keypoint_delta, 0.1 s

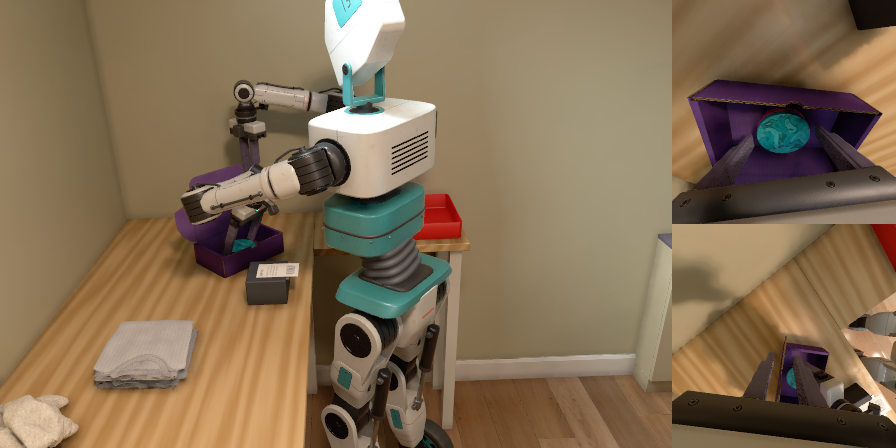R -297 634 1859, 0 100 0, 72 0 -70, 34. L -333 825 1711, -34 92 19, -49 0 -87, 112. Base. Camera 873, -1 41 91, 100 4 0

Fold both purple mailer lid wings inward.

R500500500 L500498500 B500500500
